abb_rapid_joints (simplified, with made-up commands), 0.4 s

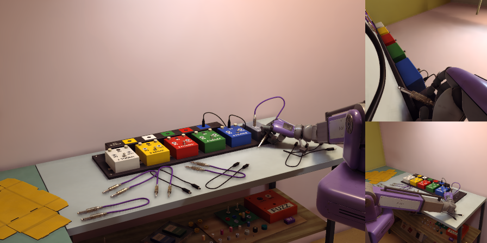R joints 50 66 142 97 -67 -135, 632 -369 30, 79 2 -61, 54 44 72, 10, tips 17 28 104, 18 68 105, 6 36 87, -9 32 79, -18 32 70. Torso joints 649. Base. Camera -338 1301 797, 61 -72 -34, -77 -64 -2
MoveAbsJ [49.8,66.1,141.5,97.5,-66.7,-134.7], v10, fine, tool0;
g_MoveTo 9.5;
Set_thumb [16.9,27.9,103.8];
Set_index [17.9,68.3,105.0];
Set_middle [5.8,36.4,86.9];
Set_ring [-8.8,31.6,79.0];
Set_little [-17.7,32.0,70.2];
Set_torso [649.5];
Set_base [0.0,0.0,0.0];

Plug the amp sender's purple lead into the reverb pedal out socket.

MoveAbsJ [49.7,65.5,145.5,97.8,-66.7,-135.3], v40, fine, tool0;
g_MoveTo 11.5;
Set_thumb [19.0,25.4,104.7];
Set_index [17.9,67.9,104.8];
Set_middle [5.7,36.2,86.5];
Set_ring [-8.8,31.5,78.3];
Set_little [-17.6,32.3,70.9];
Set_base [0.2,0.0,0.0];
